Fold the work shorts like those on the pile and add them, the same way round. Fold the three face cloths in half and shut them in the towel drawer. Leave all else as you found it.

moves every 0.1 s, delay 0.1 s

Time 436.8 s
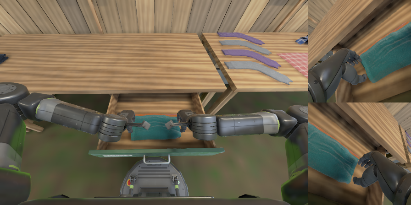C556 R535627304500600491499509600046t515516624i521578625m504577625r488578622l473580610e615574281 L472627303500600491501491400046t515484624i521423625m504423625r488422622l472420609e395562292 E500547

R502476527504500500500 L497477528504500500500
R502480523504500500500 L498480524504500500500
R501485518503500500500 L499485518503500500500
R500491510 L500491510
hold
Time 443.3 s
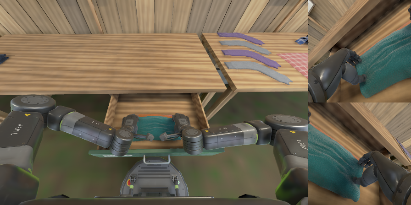C556 R530642308500599514498486599046t515516625i521578625m504577625r488578622l473580610e610587280 L475642307499599514501514401046t515484624i521423625m504423625r488422622l472420609e401577293 E500547

R500484499500501500500t500505500i500496500r500495500 L500483499499500499500t500502501
R500479500499501500500t500503500i500496500m500496500r500496500l500497500e500489507 L499478500498500499500t500500501
R501475503497500500500t500499500i500501500m499500500r500496500l500495500 L498476503498500500500
R502476506496500500500t501509499i500496500m500497500r500495500l500493500 L498476505497500500500t500498500
R504476507496500500500t500501500i500498500m500499500r499500500l500500499 L497476508496500500500
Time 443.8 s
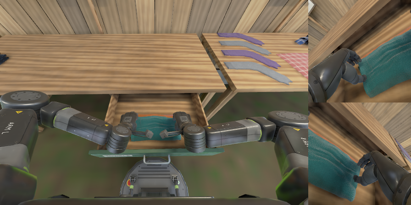C556 R531635308500599512499488599035t515522624i521572625m504571625r488571622l473575610e610583282 L474635307500599512502512401047t515485625i521423625m504423625r488422622l472420609e400572293 E500547

R505477509497500500500t500507499i500496500m500498500r500501500l500500499 L496476509496500500500
R505477510497500500500t501515496i500492498m500495499r500502500l500501500 L496478510496500500500e492478499
R505478510496500500500t500498500i500500501m500500501 L496478510497500500500
R505478511497500500500i500502501m500501501 L496478512497500500500
R505479512497500500500 L496479513497500500500
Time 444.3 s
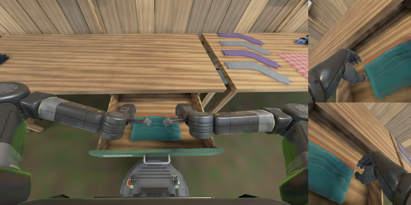C556 R533624312500600506499494600018t516534622i521566624m504567625r488570622l473572609e613575283 L473624312500600506502506400046t515484625i521423625m504423625r488422622l472420609e396562293 E500547

R505481513497500500500m500501500 L496480514497500500500
R505483512497500500500 L497483513498500500500
R504486511t500499501e502487502 L497486511498500500500
R503489508499500500500 L497489509
R502493505499500499500 L498493506499500500500
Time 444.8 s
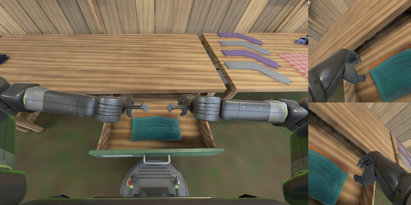C556 R535615319500600501498499600031t515524624i521570626m504570626r488570622l473572609e615568283 L471615318500600501502501400046t515484625i521423625m504423625r488422622l472420609e392555291 E500547

hold
R501498500
L500499499
hold
B499500500
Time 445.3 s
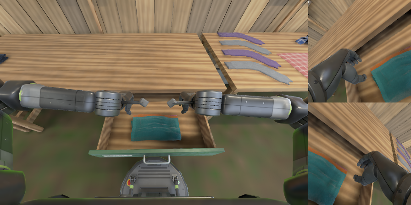C556 R536613320500600500498500600032t515523625i521570626m504570626r488570622l473572609e615566284 L470613320500600500502500400046t515484625i521423625m504423625r488422622l472420609e392554291 E500547

B493503500
B482507500
B470511500
B460515501
B451518501
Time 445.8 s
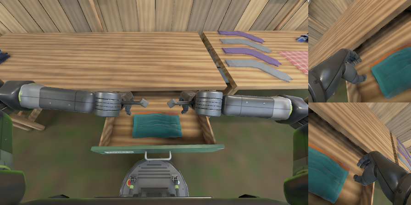C556 R536614319500600500498500600032t515523625i521570626m504570626r488570622l473572609e615566282 L470614318500600499502499400046t515484625i521423625m504423625r488422622l472420609e391553289 E500547

B445520501
R499500500 B441522501
B441522501
B442521501
B446520501
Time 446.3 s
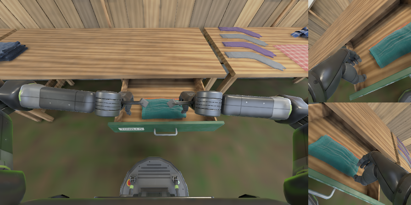C556 R536613320500600500498500600032t515523625i521570626m504570626r488570622l473572609e615566284 L470613319500600500502500400046t515484625i521423625m504423625r488422622l472420609e392554291 E500547

B452518500
B461515500
B471511500
B482507501
hold
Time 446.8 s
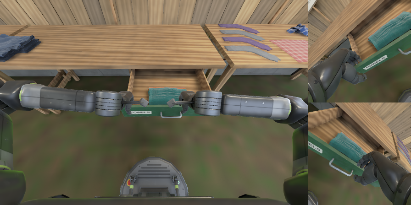C556 R536613320501600500499500600032t515523625i521570626m504570626r488570622l473572609e615566284 L471613320500600500502500400046t515484625i521423625m504423625r488422622l472420609e392554291 E500547

hold
hold
hold
hold
hold
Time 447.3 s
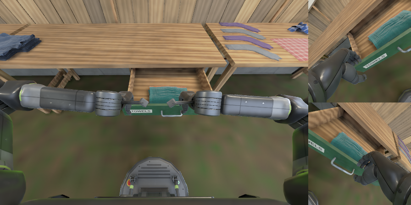C556 R536614320500600500498500600032t515523625i521570626m504570626r488570622l473572609e615566283 L470614319500600500502500400046t515484625i521423625m504423625r488422622l472420609e392554290 E500547

hold
hold
hold
R499501496503500500500
R498503493506500500500
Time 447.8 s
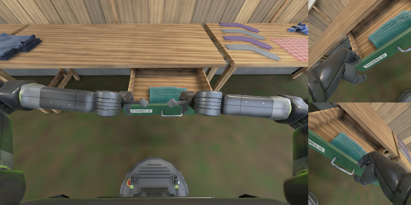C556 R536614320500600500499500600032t515523625i521570626m504570626r488570622l473572609e615566284 L470613320500600500502500400046t515484625i521423625m504423625r488422622l472420609e392554291 E500547

R498505490509500500500
R497506490510500500500
R496508489511500500500
R496509489512500500500
R495509491512500501500
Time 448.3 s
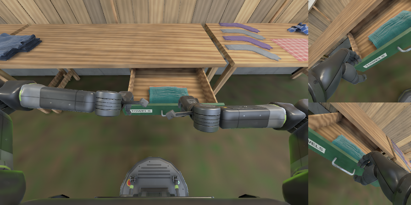C556 R535616317500599514499486599032t515523625i521570626m504570626r488570622l473572609e615571283 L470613319500600500502500400046t515484625i521423625m504423625r488422622l472420609e392554291 E500547

R495509493511500501500
R495510494511501500500
R495509494512501500500e492516500
R495509495512500500500e492515500
R495509496512500500500e493515499
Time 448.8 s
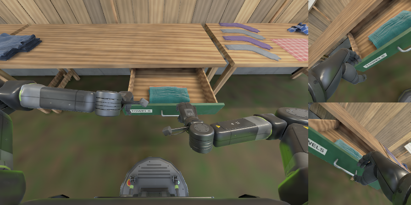C556 R532621314500594534500466594032t515523625i521570626m504570626r488570622l473572609e612580282 L470614320500600500502500400046t515484625i521423625m504423625r488422622l472420609e392554291 E500547

R494510497511500500500e492516499
R493509498512500500500e490516500
R493510498512500500500 L500499499
R493510498511500500500
R493511498511500500500
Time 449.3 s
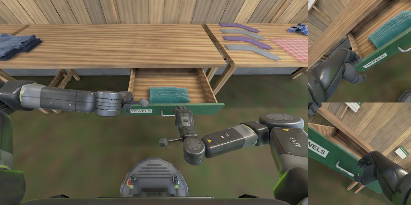C556 R529626314500585552499448585032t515523625i521570626m504570626r488570622l473572609e607588282 L470614320500600500502500400046t515484625i521423625m504423625r488422622l472420609e392554291 E500547

R493512497512500500500e491520494
R493513497512500500500e492524488
R493514499511500500500e494525484
R494517505510500500500e494521485
R494521511509500500500e493516491
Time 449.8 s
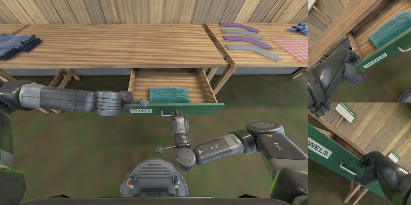C556 R526632314500574568500432574032t515523625i521570626m504570626r488570622l473572609e603598278 L470613320500600500502500400046t515484625i521423625m504423625r488422622l472420609e392554291 E500547

R497520516507500501500e494509497
R499518517e495503501
R500514515
R500510512
R500505507
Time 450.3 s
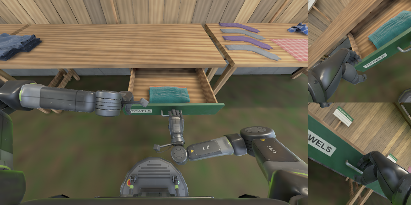C556 R524642321499567574500426567032t515523625i521570626m504570626r488570622l473572609e600603276 L470614320500600500502500400046t515484625i521423625m504423625r488422622l472420609e392554291 E500547

hold
hold
hold
Rt500506500i500494500m500494500r500495500l500495500
hold
Rt500506500i500494500m500494500r500495500l500495500
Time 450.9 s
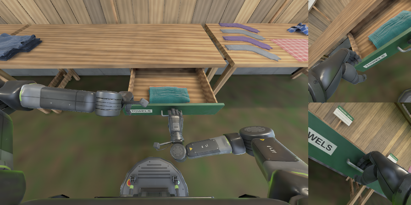C556 R524643323499567574500426567026t515526625i521567626m504567626r488568622l473570609e599603276 L470614320500600500502500400046t515484625i521423625m504423625r488422622l472420609e392554291 E500547

Rt500505500i500494500m500494500r500495500l500495500
Rt500505500i500494500m500494500r500495500l500495500
Rt500505500i500494500m500494500r500495500l500495500
Rt500505500i500493500m500494500r500495500l500495500
Rt500505500i500493500m500494500r500495500l500495500
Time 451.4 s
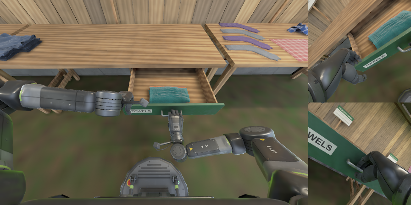C556 R524643323499567574500426567010t515533625i521559626m504559626r488561622l473563609e599603276 L470614320500600500502500400046t515484625i521423625m504423625r488422622l472420609e392554291 E500547

Rt499506499i500493499m500494499r500495500l500495500
Rt499506500i500498499m500495499r500499500l500495500
Rt500505500m500498500l500495500
Rt502513495i499489496m500496498r500497499l500492500
Rt504527486i498481492m501492495r501495498l500498499
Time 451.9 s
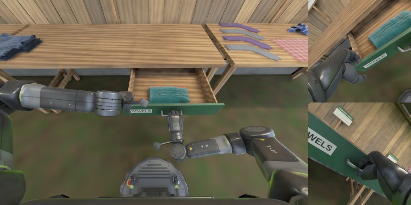C556 R524643323499567574500426567000t515539625i521554626m504552626r487557622l473556610e599603276 L470614320500600500502500400046t515484625i521423625m504423625r488422622l472420609e392554291 E500547

Rt506537477i498475488m501489493r501493497l501495498
Ri497478489l501495498
Rt505536479r500496498l500497499
R500498502i497478489l500496499
R500498509
